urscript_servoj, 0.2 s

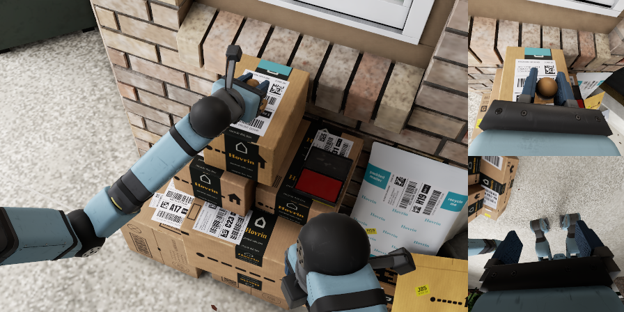R joints 98 14 -85 90 -82 97 -102, 563 20 1001, 0 0 -100, 0 -100 0, 94. L joints 24 16 5 107 161 74 28, 671 504 892, 74 56 -38, 60 -80 0, 30. Torso joints 145. Camera 395 -154 1674, 18 54 -82, 94 -35 -2
servoj([1.7141, 0.2359, -1.4775, 1.5753, -1.4293, 1.6957, -1.7866]) # right
rq_move(0) # right
servoj([0.4268, 0.2872, 0.0811, 1.8734, 2.8177, 1.2831, 0.4898]) # left
rq_move(174) # left
set_torso([0.145])

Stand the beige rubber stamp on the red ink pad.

servoj([0.4849, 0.2565, 0.0366, 1.8541, 2.7753, 1.3219, 0.4950]) # left
rq_move(187) # left
